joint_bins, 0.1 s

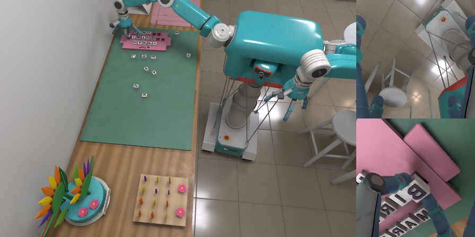R joints 76 130 -143 49 -26 69 -102, -63 -834 51, 1 1 -100, -98 -18 -1, 22, tips 0 -16 123, 89 0 114, 0 19 123, -88 0 115. L joints 124 38 -78 83 -58 97 -16, 417 35 271, 0 0 -100, 0 -100 0, 126, tips 0 73 123, 73 0 123, 0 -73 123, -73 0 123. Torso joints 337. Base. Camera 998 -276 983, -50 -10 -86, -23 97 2

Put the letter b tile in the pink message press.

130 128 126 127 129 128 127 15 128 128 128 128 128 128 128 128 128 128 128 128 128 128 128 128 128 128 128 255 128 128 128 128 128 128 128 128 128 128 128 128 128 128 128 128
